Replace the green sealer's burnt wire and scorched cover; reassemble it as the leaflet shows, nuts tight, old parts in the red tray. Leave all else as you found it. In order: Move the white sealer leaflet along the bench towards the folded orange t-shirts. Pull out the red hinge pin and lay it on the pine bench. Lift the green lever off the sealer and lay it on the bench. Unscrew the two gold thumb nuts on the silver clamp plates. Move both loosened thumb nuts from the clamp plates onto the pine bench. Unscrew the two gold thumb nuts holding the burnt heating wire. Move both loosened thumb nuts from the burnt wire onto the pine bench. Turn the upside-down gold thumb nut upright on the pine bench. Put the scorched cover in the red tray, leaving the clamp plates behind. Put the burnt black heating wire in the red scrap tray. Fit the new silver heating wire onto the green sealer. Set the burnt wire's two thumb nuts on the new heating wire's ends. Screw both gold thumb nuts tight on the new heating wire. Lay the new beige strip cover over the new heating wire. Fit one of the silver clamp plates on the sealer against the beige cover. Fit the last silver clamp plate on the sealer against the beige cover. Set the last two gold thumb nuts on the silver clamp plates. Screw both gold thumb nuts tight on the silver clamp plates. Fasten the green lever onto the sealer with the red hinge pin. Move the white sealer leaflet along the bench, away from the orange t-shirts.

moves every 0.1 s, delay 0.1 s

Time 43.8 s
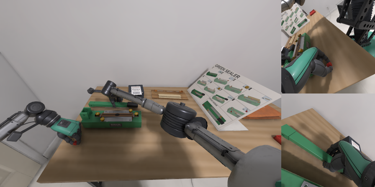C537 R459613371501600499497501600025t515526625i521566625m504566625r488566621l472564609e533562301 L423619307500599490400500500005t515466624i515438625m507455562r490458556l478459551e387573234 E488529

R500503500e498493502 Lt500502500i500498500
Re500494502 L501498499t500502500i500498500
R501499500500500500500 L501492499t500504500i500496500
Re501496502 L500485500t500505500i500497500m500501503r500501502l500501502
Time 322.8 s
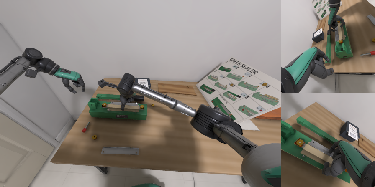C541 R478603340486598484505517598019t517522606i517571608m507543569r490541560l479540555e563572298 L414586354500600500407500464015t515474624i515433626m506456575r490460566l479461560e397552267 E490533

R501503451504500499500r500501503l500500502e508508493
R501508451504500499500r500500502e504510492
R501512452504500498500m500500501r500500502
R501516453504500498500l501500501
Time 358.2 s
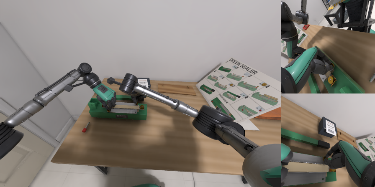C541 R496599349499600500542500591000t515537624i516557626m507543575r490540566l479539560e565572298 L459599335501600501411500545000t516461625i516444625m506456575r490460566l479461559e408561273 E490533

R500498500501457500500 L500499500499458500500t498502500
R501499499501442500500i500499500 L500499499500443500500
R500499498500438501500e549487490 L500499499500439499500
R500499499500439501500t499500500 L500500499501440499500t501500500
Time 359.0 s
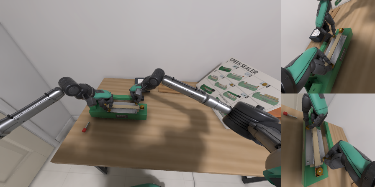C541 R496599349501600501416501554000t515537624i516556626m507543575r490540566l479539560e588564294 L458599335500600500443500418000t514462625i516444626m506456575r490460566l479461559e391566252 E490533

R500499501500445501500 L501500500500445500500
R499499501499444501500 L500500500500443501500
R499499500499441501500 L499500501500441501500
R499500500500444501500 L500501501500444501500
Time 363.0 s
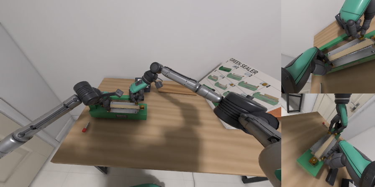C541 R497599349500600501407500463000t515537625i516556626m507543575r490540566l479539560e576558302 L458599336502600500534500406000t515462624i516444625m506456575r490460566l479461559e402575259 E490533

R499504500500470500500 L501505499499470501500
R500506499500499499500 L501507499499499501500
R501506499500530499500e529506491 L501506498499530501500
R501506500499551499500e547507484 L500506498499551501500
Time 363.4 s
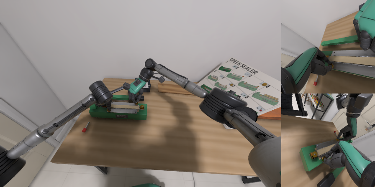C541 R496600349499600501415500447000t515537625i516555625m507543575r490540566l479539560e569557304 L458600336502600501550500413000t515462624i516444625m506456575r490460566l479461559e408577262 E490533

R501506501499557500500t501501499 L500506499499557501500
R501506500499556500500i500501500 L500506499499556501500
R501506499500554500500e528506484 L500506499499554500500
R500506499500553500500e513520485 L499506499499553500500
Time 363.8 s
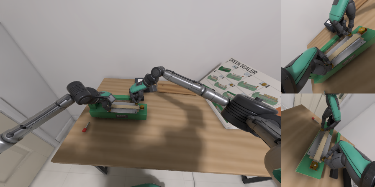C541 R496600350500600501403500523000t514538624i516555625m507543575r490540566l479539560e586558298 L459600336500600501474501404000t515462624i516444625m506456575r490460566l479461559e395571254 E490533

R500506500500553500500e498532486 L499506500499554500500i500501501
R500506500500556500500e487529492 L499506500499555500500e507498512
R501506501500558500500i499502501 L498507500499557499500
R500506501500561500500 L498507500499560499500
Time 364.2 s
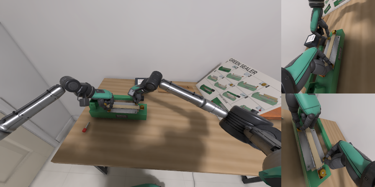C541 R496600350500600501446499584000t515538624i516556625m507543575r490540566l479539560e587568294 L458600336500600501414500449000t515462624i516445626m506456575r490460566l479461559e393567255 E490533

R500506501499563500500t501500501 L499507501499563500500
R500506501499563499500 L500507501499564500500e536484543
R500504500500552499500t500500501 L499505500499552500500t500501501
R500500499500529499500 L499501501499529500500i500498499
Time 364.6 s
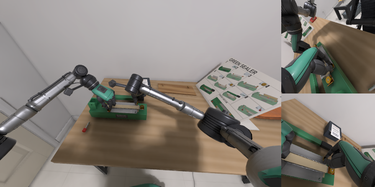C541 R496599350499600500529500596000t516538625i516556626m507543575r490540566l479539560e570573297 L459599336501600501405501533000t515463624i516446626m506456575r490460566l479461559e404564269 E490533

R500498500500498499500 L499499501499499500500
R500498500500467500500 L500499500500468501500
R500499500501447500500 L500499499500447501500t499502500
R500499499501439500500i500499500 L500499498500439500500
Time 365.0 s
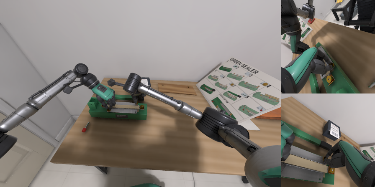C541 R496599349500600500513500599000t515538625i516557626m507543575r490540566l479539560e568573296 L459599335500600500401499517000t515462625i516443625m506456575r490460566l479461559e405563269 E490533

R500499499500439501500 L500499499500439499500i500501500e468503462
R500499500500441501500 L500500500500441499500
R501499501500443502500i500499499 L501500500501443499500t500499499
R501499501500444502500t500500499 L501500499501444499500
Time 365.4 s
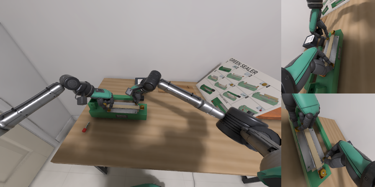C541 R496599349502600500426501568000t515538625i516556626m507543575r490540566l479539560e586568293 L458599335500600499430499429000t515463625i516444625m506456575r490460566l479461559e391565253 E490533

R500499501500444502500 L501500500501444500500t500499500
R500499501500443501500 L501500500500443500500
R500499501500441501500 L501500501500441500500
R500500500500440501500 L500500501500440500500
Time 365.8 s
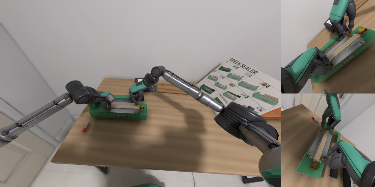C541 R497599349501600501400501503000t515538624i516556625m507543575r490540566l479539560e583566296 L458599335501600500493500400000t515462625i516444625m506456575r490460566l479461559e393568253 E490533

R499500500499441501500 L500501500500441501500e540513531
R499503500499460500500 L500504499499460501500
R499505500500486500500 L501506500499486501500
R501506499500519499500 L500507499499519501500i500500501
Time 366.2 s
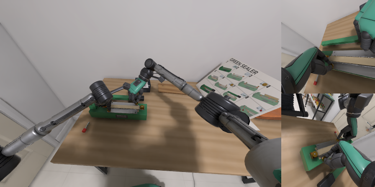C541 R496600349499600500420499440000t516538624i516556625m507543575r490540566l479539560e566561303 L458600336502600501557500418000t515462625i516445625m506456575r490460566l479461559e406574263 E490533

R501506500500545499500 L501507498499545501500i500499501
R501506500500558499500i500501501e550515479 L500507498498558501500
R501506500500561500500t501500501e545510479 L500507498498560501500
R501506500499560500500e532511480 L500507499499559500500i500499501
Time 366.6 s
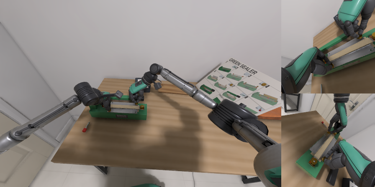C541 R496600350500600501400501497000t514538624i516555625m507543575r490540566l479539560e578565299 L458600336500600501499501400000t515462625i516445626m506456575r490460566l479461559e396571257 E490533

R501506500499558501500t502500501i500502501e519512484 L500507499499558500500i500499500e482477493
R500506500500556500500t502500500i499502501 L500507500499557499500e489473504
R500506500500554500500i499502501 L499507500499554499500e500483512
R500506500500554500500t502499500 L499506500499553499500
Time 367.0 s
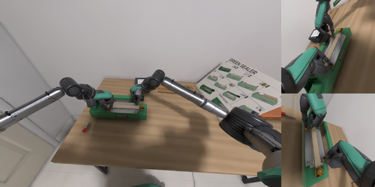C541 R496600350500600501429500571000t514539624i516555626m507543575r490540566l479539560e587569293 L458600336500600501426500432000t515462625i516444625m506456575r490460566l479461559e389561254 E490533

R500506500500557500500t502499500i499503500 L499507500499557500500t500501500
R500506501500561500500 L500507501499562500500
R500506501499563500500 L500507500499563500500
R499504500499556499500t501498500 L500505500499556500500
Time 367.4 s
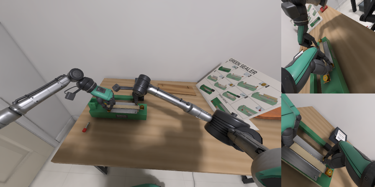C541 R496600350498600501515500599000t516538624i516556625m507543575r490540566l479539560e571575295 L458600336500600501402500518000t516462624i516445625m506456575r490460566l479461559e401560269 E490533

R499501500500534499500 L500502500499534500500
R499498500500505499500t500498501 L500499500499506500500t499501500
R500498500500473500500t499500500 L500499500499473500500e479502483
R500499500500450500500i500501500 L500499500500450500500i500499501
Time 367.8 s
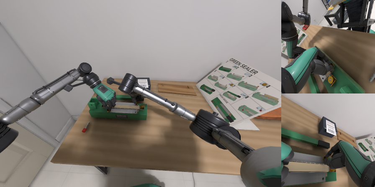C541 R496599349500600500535500594000t516537625i516557626m507543575r490540566l479539560e563576295 L459599335500600500408500539000t515462624i516444625m506456575r490460566l479461559e407558273 E490533

R501499499501440500500i500499500 L500499499500440500500t499500500
R500499499501439501500 L500499499500440499500t500499500
R500499500500443502500 L501500500500443499500
R500499501500447502500i500499500 L501500500501447499500
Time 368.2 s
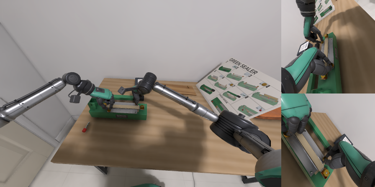C541 R496600349501600500454500589000t515538624i516557626m507543575r490540566l479539560e581573293 L458599335500600499409499458000t515463624i516443626m506456575r490460566l479461559e392560259 E490533

R500499501500448502500 L501500500501448499500e489495487
R500499500500448502500 L500500500500448499500i499500499
R500499500500447501500e491488511 L500500500500447500500
R500499501500445501500 L501500501500444500500
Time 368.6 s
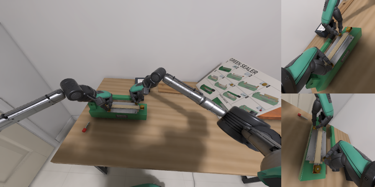C541 R496599349501600500406501534000t515538624i516556626m507543575r490540566l479539560e586569293 L458599335501600500462500407000t515462624i516443626m506456575r490460566l479461559e388558253 E490533

R500499502500442501500 L500500501500441501500i500501500
R500500501500439501500 L500500501500439501500
R499499500500447501500 L500500500500447501500
R499499499500470500500 L501500500499470501500
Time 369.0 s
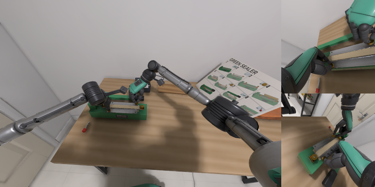C541 R496600349499600501416500446000t515538624i516556626m507543575r490540566l479539560e568562302 L458599335501600501550500413000t515462624i516444626m506456575r490460566l479461559e401566264 E490533

R500499499500490500500 L500500499499490501500
Le501497503
hold
hold
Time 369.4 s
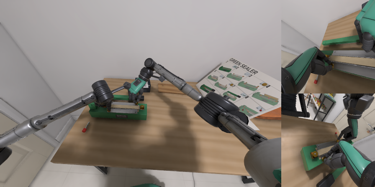C541 R496599349499600501421500439000t515538624i516556626m507543575r490540566l479539560e565561303 L458599335501600501558500418000t515462624i516444626m506456575r490460566l479461559e403566266 E490533

R500504501 L500505500
R500507500500504499500 L500508500500504500500
R500506500500525499500 L500507499499524500500
R501506501500548499500e544515483 L500507499499547500500
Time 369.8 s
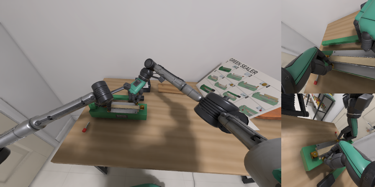C541 R496600349500600501418500443000t515537624i516555625m507543575r490540566l479539560e566561303 L458600336501600501553501415000t515462624i516444626m506456575r490460566l479461559e402566266 E490533

R502506501500559500500t500501500 L500507499499559500500
R501506500499560501500i500502500 L500507498499560500500
R501506501499556501500e529512481 L500507499499556500500e479483481
R501506501500552500500e517511486 L500507499499552499500t500501500e487484491
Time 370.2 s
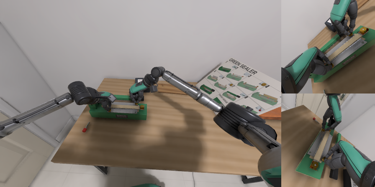C541 R496600350500600501402500521000t514538624i516555625m507543575r490540566l479539560e583566296 L458600336500600501476501403000t515462624i516444626m506456575r490460566l479461559e390561256 E490533

R501505500500551500500 L499507499499550499500
R501505500500550500500i499502501 L499507500499550500500
R500505500499551500500 L499507500500551500500
R500506501499555500500t501500501 L499507500499555500500
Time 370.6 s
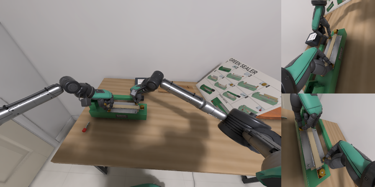C541 R496600349499600501440499580000t514539624i516556625m507543575r490540566l479539560e586570292 L458600336500600501418500443000t515462624i516445625m506456575r490460566l479461559e388556255 E490533

R500506501499559499500t502499501 L499507500499559500500
R500506501499562499500 L499507500499562500500
R500505500500560499500 L499506500499560500500
R500502499500541499500 L499503500499541500500e530492527
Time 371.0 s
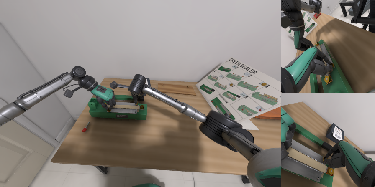C541 R496600350498600501519500598000t515539625i516556625m507543575r490540566l479539560e572575295 L459600336501600501403501523000t515462624i516445625m506456575r490460566l479461559e399557268 E490533

R500499500500515499500 L499500500499515500500
R500498500500482499500e518494501 L499499500500482501500
R500498500500455499500t500499500 L500499500500455501500
R501499499500441500500e549495490 L500499499500441500500
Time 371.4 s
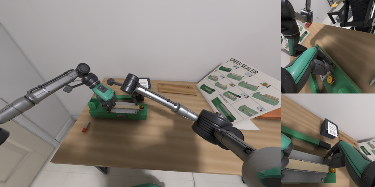C541 R496599349500600501524499597000t516538625i516557626m507543575r490540566l479539560e565576295 L459599335500600500404500528000t515462624i516444626m506456575r490460566l479461559e404556272 E490533

R501500499500438500500i500499500 L500500499500438499500
R501499499500442501500 L500500499500442499500
R500499500500447501500t499500500 L500500500500447499500
R500499501500449501500 L501500500500449499500e491505483
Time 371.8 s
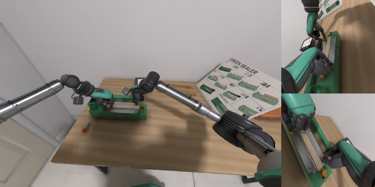C541 R496599349501600500444500583000t516537625i516557626m507543575r490540566l479539560e583573292 L458599335500600500415500447000t515462624i516443626m506456575r490460566l479461559e390556257 E490533

R500499501500448501500 L501500500501449500500e503523490
R501499501500446502500 L501500500501446500500e512529498
R500500500499444502500 L500500500500443500500
R500499501499442501500 L499500501500441501500
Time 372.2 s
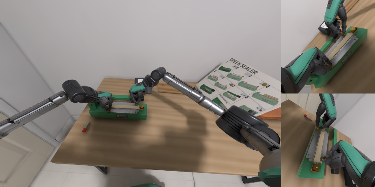C541 R497600349501600501401501512000t515537625i516556626m507543575r490540566l479539560e582568295 L458600335501600500485500401000t515462624i516443626m506456575r490460566l479461559e391565254 E490533

R499500500500439501500 L500500501500440501500i501502499
R499500500500442501500 L501500500500443501500
R500503499500462500500 L501503499500462501500i499500500
R500506499500489500500 L500507499499489502500i500499500
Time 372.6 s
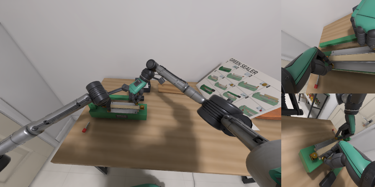C541 R496600349499600501417500444000t515537625i516556626m507543575r490540566l479539560e569563301 L459600335502600501553500415000t515462624i517445625m506456575r490460566l479461559e402570262 E490533

R501506499500522499500e522508493 L500507499499522502500i499499501
R501506500499548499500e543515484 L500507498498547501500i500498501
R501506500499559499500i500501500e549516478 L500507498498559501500
R501506501499560500500t502501500e542512478 L500508498499560501500i500497501
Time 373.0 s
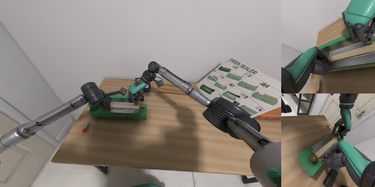C541 R496600350500600501402500479000t514537625i516555626m507543575r490540566l479539560e574564301 L458600336501600501518501402000t515463624i516445625m506456575r490460566l479461559e398569260 E490533

R501506501499558501500 L500508499499558500500i499497501
R501506500500556501500t502500499 L499507499499556499500
R501506500500555500500t502500499 L499507500499555499500
R500506500499555500500 L499507500499555500500
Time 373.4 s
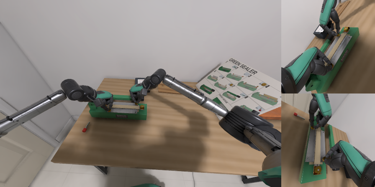C541 R496600350500600501417499556000t514538624i516555625m507543575r490540566l479539560e587568293 L458600336500600501441501420000t515462624i516444626m506456575r490460566l479461559e389563253 E490533

R500506501499556500500i500501500 L499507500499556500500
R500506501499559500500t500500501 L499507501499559500500t499500500
R500506500500562500500t499500501 L499507501499562500500
R500506500500563499500i499501500 L499507500499563500500
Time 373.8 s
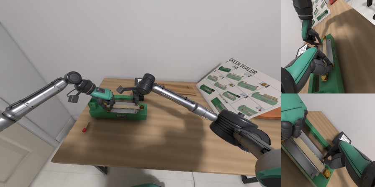C541 R496600350499600501484499599000t516538624i516556625m507543575r490540566l479539560e580572294 L458600336500600501401500488000t515462624i516445626m506456575r490460566l479461559e394562261 E490533

R500504500499554499500t499499500e451506508 L499505500499554500500
R500500500499531499500 L500501500499531500500i499497500
R500498500500502499500 L500499501499502500500
R500498500500471499500 L500499500500471500500
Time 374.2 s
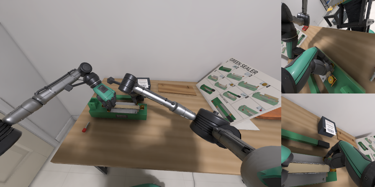C541 R496600349499600500542500591000t515538624i516557625m507543575r490540566l479539560e563575296 L459599335501600500411501545000t515462624i516444625m506456575r490460566l479461559e408559273 E490533

R500498499500449500500 L500499499500449501500
R501498499500439501500i500499500e552489490 L500499498500440500500
R501499499501439501500 L501499499501439499500
R501499500501442501500 L501499500501442499500
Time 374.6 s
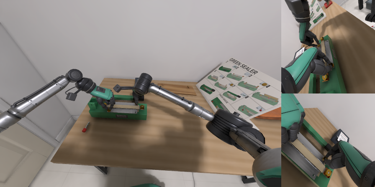C541 R496599349501600500472500596000t515537624i516556625m507543575r490540566l479539560e578573294 L458600335499600500403499476000t515462624i516442626m506456575r490460566l479461559e397563262 E490533

R500500500500445502500 L501500499500445499500i500501500e487507477
R500499501499446502500e513481504 L501500500500447499500i500502500e497514486
R500499501500446501500i500499500 L501500500501446500500
R501499501500445501500 L501499501501445501500
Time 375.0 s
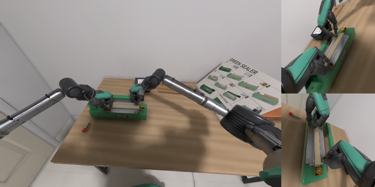C541 R497600349501600501412501547000t515538624i516556625m507543575r490540566l479539560e587567293 L458599335501600499449500414000t515462624i516443626m506456575r490460566l479461559e390565252 E490533

R500499500499443501500 L501499500500443500500
R500499501499441501500 L500500501500440500500
R499500500500439501500 L500500501500438501500
R499502499500453501500 L500502500500453501500
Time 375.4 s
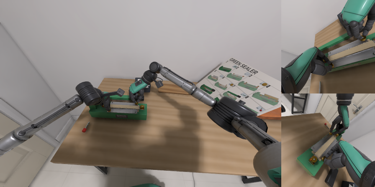C541 R497600349500600501406501467000t515538624i516556626m507543575r490540566l479539560e577563299 L458599336502600500530500405000t515462624i516444626m506456575r490460566l479461559e398571257 E490533

R499505499499477500500 L501506499499477501500
R500506500500510499500e509502497 L500507499499509502500
R501506500500539499500e538511487 L501506498499539502500t501500500
R502506500500555499500e550514480 L501506498499556501500
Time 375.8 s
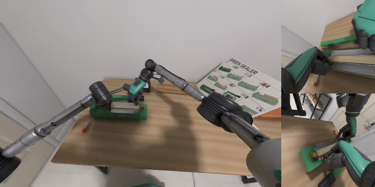C541 R496600350500600501412500452000t514537624i516555625m507543575r490540566l479539560e568561303 L458600336501600501546501411000t515462624i516444625m506456575r490460566l479461559e406575263 E490533

R502506501499559500500i500502500e546511479 L500506499499559500500
R501506501499558500500t502501500e538502483 L500506499499557500500e476488479
R501506501500556500500i500502501e528499487 L500506499499556500500
R501506500500555500500 L500506499499555500500e488481499
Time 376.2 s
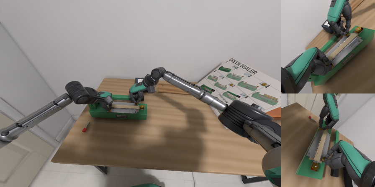C541 R496600350500600500405500531000t514538624i516555625m507543575r490540566l479539560e585563296 L459600336500600501466501406000t515462624i516444626m506456575r490460566l479461559e393569253 E490533

R501506499500555501500t502500501 L499506500499555500500e495481508
R500506500500555500500i499502501 L498506500499555500500t500500501i500499500e507490516
R500506500500557500500 L499506500499557500500
R500506500499560500500t501499500 L499506501499560500500
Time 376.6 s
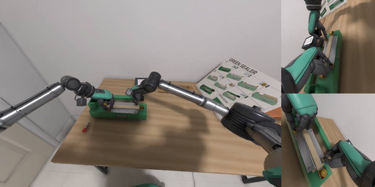C541 R496600350500600501453499588000t516539625i516556626m507543575r490540566l479539560e587565295 L458600336500600501410500457000t516462624i516444625m506456575r490460566l479461559e391563256 E490533

R500506500499563500500 L499506501499563499500t499501500
R500506501500562499500t500498500 L499506501499562499500
R499506500500543499500t500498500 L500506501500543499500
R499505499500519499500i500502500 L500506501500520500500
